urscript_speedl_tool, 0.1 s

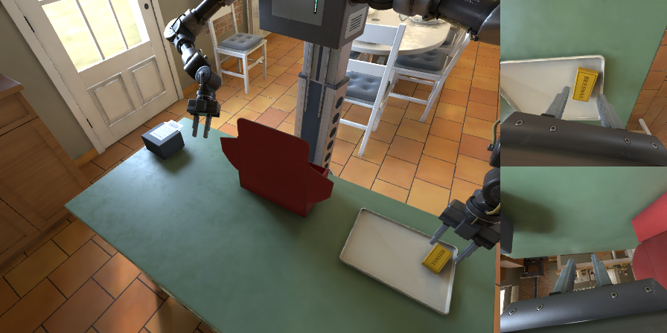R -213 579 740, -16 60 -78, 98 3 -18, 30. L 466 651 317, -20 97 -16, 63 0 -78, 51. Camera 1509, -4 71 70, 100 6 0

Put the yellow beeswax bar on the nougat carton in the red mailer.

speedl(in_tool([0.000, 0.000, 0.000, 0.00, 0.00, 0.00]), a=5) # right
rq_move(185) # right
speedl(in_tool([0.004, -0.006, 0.090, 0.00, 0.00, 0.00]), a=5) # left
rq_move(136) # left
